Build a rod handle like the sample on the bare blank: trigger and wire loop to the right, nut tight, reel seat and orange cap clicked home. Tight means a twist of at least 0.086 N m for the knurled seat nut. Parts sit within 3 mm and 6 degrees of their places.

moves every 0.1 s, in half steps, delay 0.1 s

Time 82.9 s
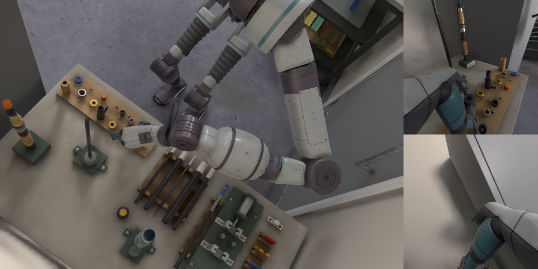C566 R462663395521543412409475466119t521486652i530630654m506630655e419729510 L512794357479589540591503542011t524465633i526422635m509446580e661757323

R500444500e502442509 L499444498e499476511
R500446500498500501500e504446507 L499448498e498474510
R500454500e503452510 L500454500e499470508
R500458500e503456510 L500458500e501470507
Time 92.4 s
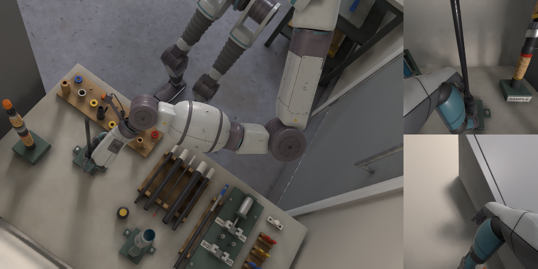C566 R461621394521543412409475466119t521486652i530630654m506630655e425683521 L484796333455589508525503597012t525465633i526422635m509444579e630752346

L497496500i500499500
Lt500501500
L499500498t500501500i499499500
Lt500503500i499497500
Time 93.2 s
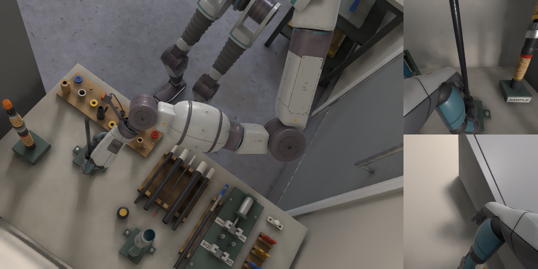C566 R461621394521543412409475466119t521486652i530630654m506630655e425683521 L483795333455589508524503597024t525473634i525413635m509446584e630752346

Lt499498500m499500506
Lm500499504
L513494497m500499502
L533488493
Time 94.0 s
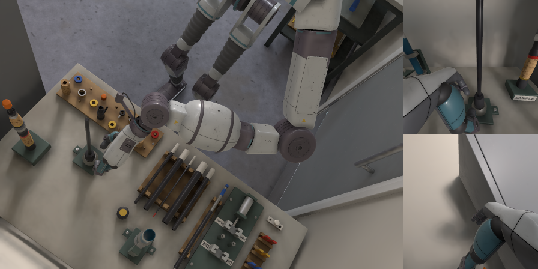C566 R461621394521543412409475466119t521486652i530630654m506630655e425683521 L495792335453588506518503598022t524472634i525413635m508445592e641752347

L510512596501470507500e476564565
L507510599500466506500e466566571
L509514597500466506500e462564576
L508516593500468506500e462558579
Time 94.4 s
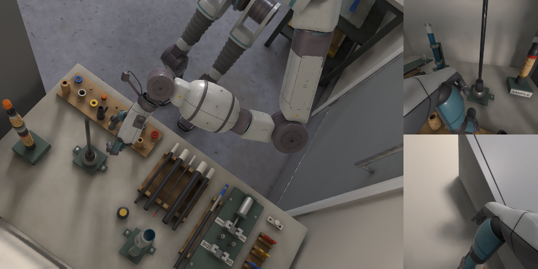C566 R461621394521543412409475466119t521486652i530630654m506630655e425683521 L498794354448586495495503600022t524472634i525413635m508445592e636766362

L505524571500476506500e473544564
L501532541500488503500
L499528517500494500500
L500514506
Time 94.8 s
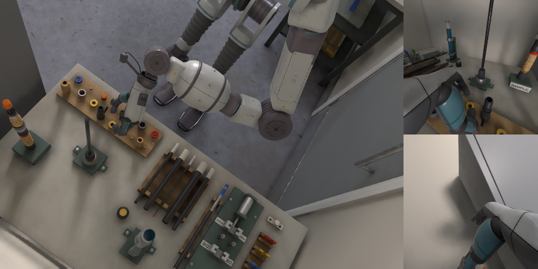C566 R461621394521543412409475466119t521486652i530630654m506630655e425683521 L500799367447584487481503598022t524472634i525413635m508445592e632772372

hold
L500502500
hold
hold
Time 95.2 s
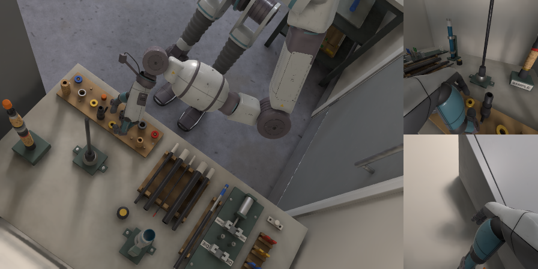C566 R461621394521543412409475466119t521486652i530630654m506630655e425683521 L500800367447584487480503598022t524472634i525413635m508445592e632773373

Lt500499500i500501500
L499502498
L498504494t500496499i500503499m500500499
L496506493t500498500i500502500m500500501
L498506491t500498499m500500501
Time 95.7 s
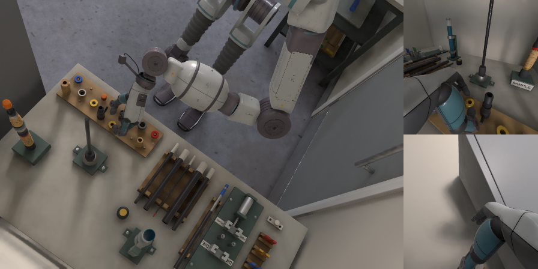C566 R461621394521543412409475466119t521486652i530630654m506630655e425683521 L499801366447584487480503598019t524469633i525415635m508445592e632772373

L498506491t501495499i501505499m500500497
L496506493t500499500i500501500m500501500
L498508494t500499500i500502500m500501500
L499508496t500502501i500498501m500500502
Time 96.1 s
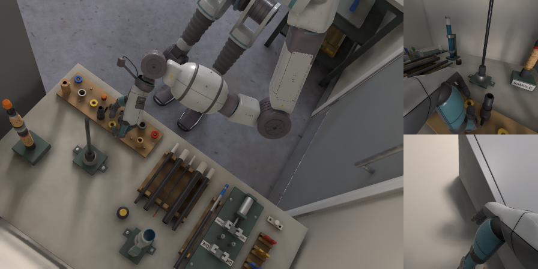C566 R461621394521543412409475466119t521486652i530630654m506630655e425683521 L499803364447584487480503598015t524467633i526417635m508446592e632772372

L500510497
L499510498
L500510500
L500510500e502498496
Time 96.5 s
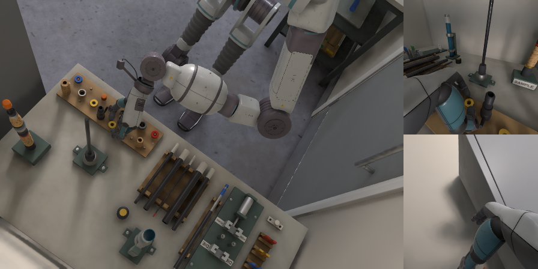C566 R461621394521543412409475466119t521486652i530630654m506630655e425683521 L498805364447584487480503598017t524468633i526416635m508446593e633773373

L500510500
L500500500
hold
hold
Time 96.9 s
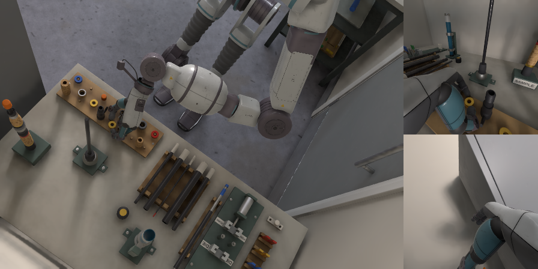C566 R461621394521543412409475466119t521486652i530630654m506630655e425683521 L499805364447584487480503598017t525468633i526416635m508446593e633772372

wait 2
Lt499500500
Lt499499500
Lt499496500i500504500
Lt500495500i500505500
Li500505500
Li501505500
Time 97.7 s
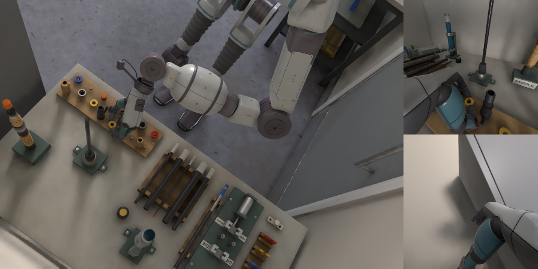C566 R461621394521543412409475466119t521486652i530630654m506630655e425683521 L499805364447584487480503598011t524464633i526420635m508446593e633772372

Lt500503500i500501500
Lt500501499i500502499m500500499
L500502500t500499498i500502498m500500496
Lt500497499i500504499
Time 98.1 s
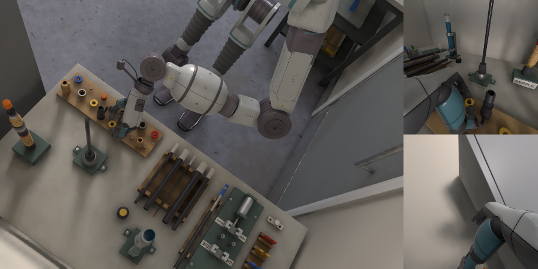C566 R461621394521543412409475466119t521486652i530630654m506630655e425683521 L499805364447584487480503598011t524465633i526422635m508446591e633772372

Li500503499m500500496
L500502500i500502500m500500496
Lm500500496
Lm500500497
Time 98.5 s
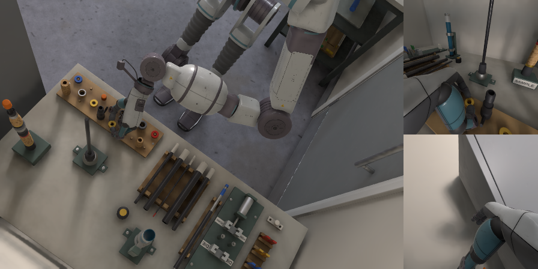C566 R461621394521543412409475466119t521486652i530630654m506630655e425683521 L499805364447584487480503598010t524464633i526423635m508446586e633772372

Lt500498499i500503499m500500497
Lm500499497
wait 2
L499490498m500500501
L499474498
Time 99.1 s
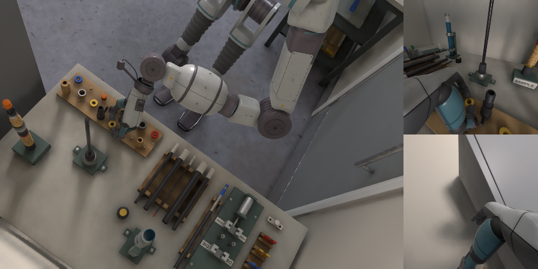C566 R461621394521543412409475466119t521486652i530630654m506630655e425683521 L499805364447584487480503598010t524464633i526423635m508445582e633772372

L497450497500502500500t500496499i500504499e493492485
L496430493500504500500t500497500i500503499m500500499e489486475
L493414482500506500500e484480466
L489406475500508500500t500498499m500501500e481476461
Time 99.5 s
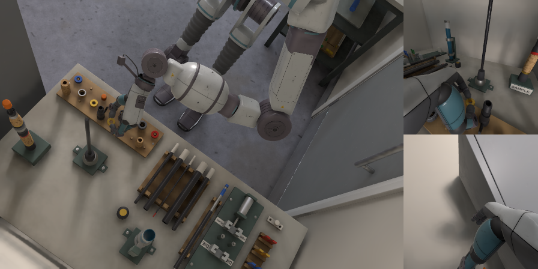C566 R461621394521543412409475466119t521486652i530630654m506630655e425683521 L498793363447584488482503598009t524464633i526424635m508445583e630770368

L487402472500508500500e476474460
L488402473500508500500m500500501e474472459
L488400473500510500500e471470459
L488400473502510499500e469468458
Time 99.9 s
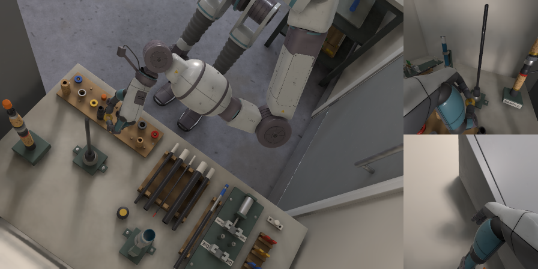C566 R461621394521543412409475466119t521486652i530630654m506630655e425683521 L495771357446584491488503599009t524464633i526424635m508445583e625764359

L488402473502508499500e465466459
L486400475500508500500e464464460
L486402475500510500500e464462460
L488402473500510500500e464460460
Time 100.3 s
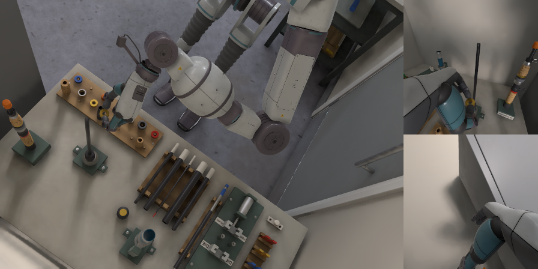C566 R461621394521543412409475466119t521486652i530630654m506630655e425683521 L492749351446584495495503600009t524464633i526424635m508445583e617756350

L488402471500508500500e461458463
L487400472500508500500e459456464
L488400473500508500500e459454464
L487406472500510500500e460452465
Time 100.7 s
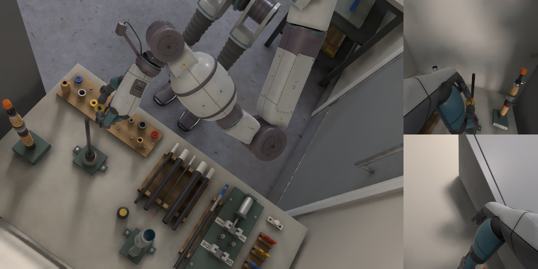C566 R461621394521543412409475466119t521486652i530630654m506630655e425683521 L489728345446584499502502600009t524464633i526424635m508445583e608746342

L482424463500508500500e470456471
L477446454498506501500e481464477
L478484456e497484487
L483516462
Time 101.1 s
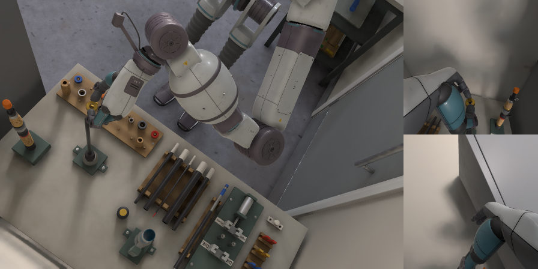C566 R461621394521543412409475466119t521486652i530630654m506630655e425683521 L485713337446584501507503600009t524464633i526424635m508445583e604739336

L489518478t501497499
Lm500500499
Lt501498500
hold
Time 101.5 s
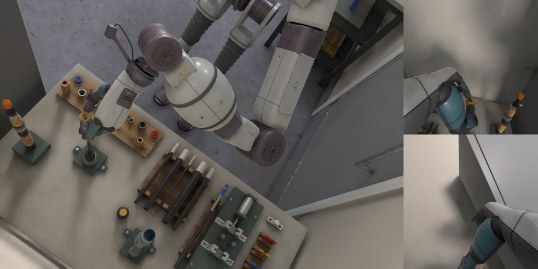C566 R461621394521543412409475466119t521486652i530630654m506630655e425683521 L483716333445584501507503600009t525464633i526424635m508445583e605739337

Lm500500501
hold
L502504499
L503506500
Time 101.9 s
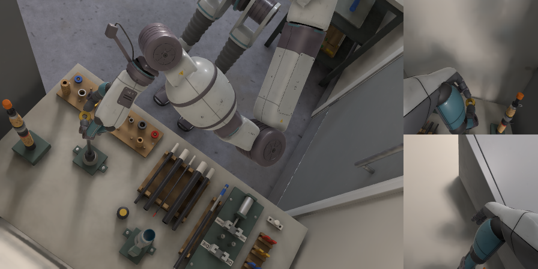C566 R461621394521543412409475466119t521486652i530630654m506630655e425683521 L483716333445584501507503600009t525464634i526424635m508445583e605740337

L504508502
L504508502
L500510500
L500510500
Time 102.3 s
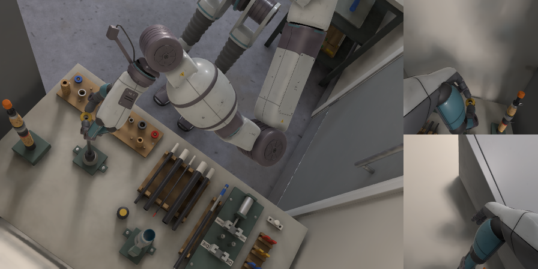C566 R461621394521543412409475466119t521486652i530630654m506630655e425683521 L484718333445584501507503600009t525464634i526424635m508445584e606741337

L500510500
L500510500
L500508500
L500504500
